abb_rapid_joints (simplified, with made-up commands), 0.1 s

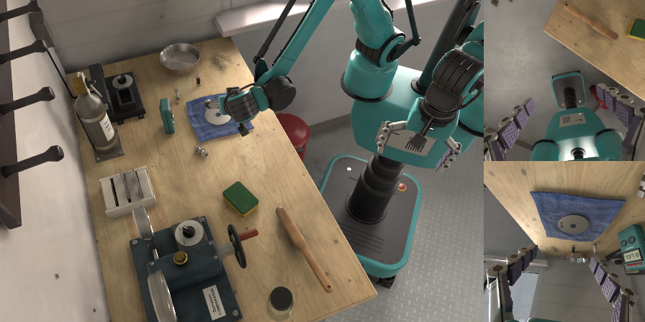R joints 31 35 143 -46 104 -71, 316 -556 118, -57 -48 -67, 59 -80 7, 102. L joints -25 8 100 0 90 25, 462 -25 296, 0 0 -100, 0 -100 0, 116. Torso joints 213. Camera 1096 -148 1032, -53 -24 -81, -41 91 0
T_ROB_R: MoveAbsJ [30.7,34.6,142.7,-46.4,104.2,-71.5], v10, fine, tool0;
T_ROB_R: g_MoveTo 102.0;
T_ROB_L: MoveAbsJ [-25.2,8.4,99.9,0.0,89.9,25.2], v10, fine, tool0;
T_ROB_L: g_MoveTo 116.0;
Set_torso [212.9];

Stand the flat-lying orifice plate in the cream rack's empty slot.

T_ROB_R: MoveAbsJ [30.8,47.7,155.1,-56.7,102.7,-80.4], v600, fine, tool0;
T_ROB_L: MoveAbsJ [-25.2,8.4,99.9,0.0,90.0,25.2], v10, fine, tool0;
